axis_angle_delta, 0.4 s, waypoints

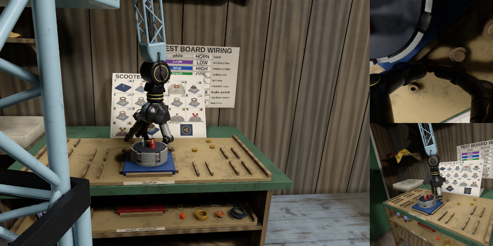R 637 -54 32, 1 0 -100, 48 88 0, 10, tips 0 -19 159, 30 123 158, 0 14 161, -30 125 157. Camera -281 -303 405, 95 15 -28, 16 -99 4

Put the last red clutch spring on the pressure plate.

position: 0.0 0.0 0.9; gripper: 0.0; thumb: 0.0 0.4 -0.3; index: 0.0 -0.9 0.7; middle: 0.0 -0.6 -0.4; ring: 0.0 -0.8 0.7
